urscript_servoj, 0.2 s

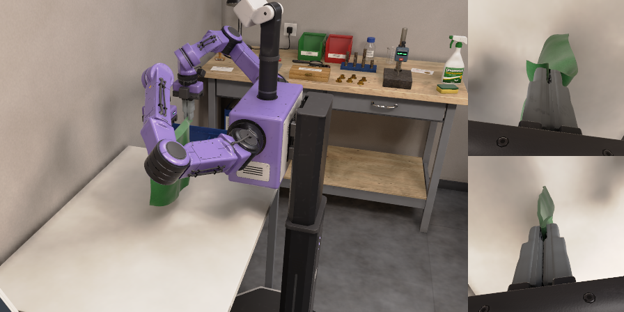R joints 125 24 90 112 -19 -111 34, 329 -3 474, 0 0 -100, -100 -1 0, 5. L joints 124 70 91 131 -8 -135 27, 326 229 474, 0 0 -100, 100 0 0, 3. Torso joints 744. Base. Camera -303 1505 1159, 26 -85 -46, -95 -30 2
servoj([2.1789, 0.4166, 1.5697, 1.9633, -0.3389, -1.9337, 0.6018]) # right
rq_move(240) # right
servoj([2.1578, 1.2222, 1.5955, 2.2937, -0.1426, -2.3566, 0.4648]) # left
rq_move(248) # left
set_torso([0.744])
set_base([0.000, 0.000, 0.0000])

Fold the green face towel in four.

rq_move(236) # right
servoj([2.1573, 1.2225, 1.5960, 2.2935, -0.1423, -2.3571, 0.4621]) # left
rq_move(255) # left
set_base([0.000, 0.000, 0.0001])
